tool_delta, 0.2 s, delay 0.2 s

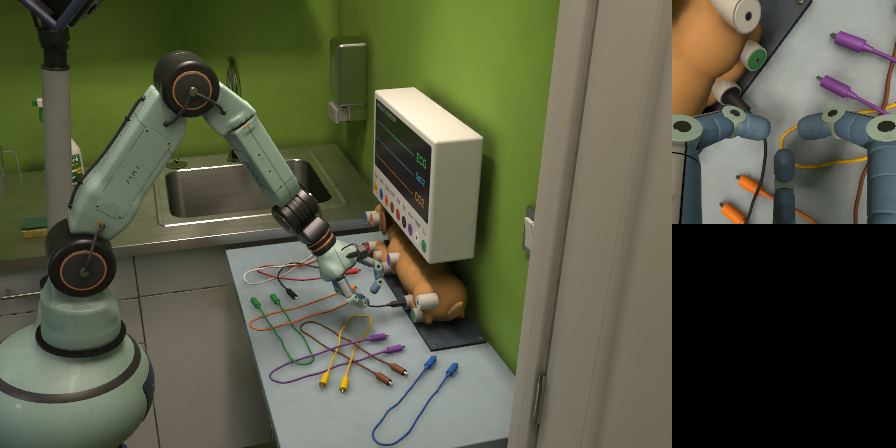R 64 823 1365, 60 79 -8, -76 54 -37, 26, tips 0 -21 132, 18 10 133, -18 11 132. Camera 887, 0 43 90, 100 1 0

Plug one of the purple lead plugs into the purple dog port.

R527529499490481506501t500501500i500500500m500500500
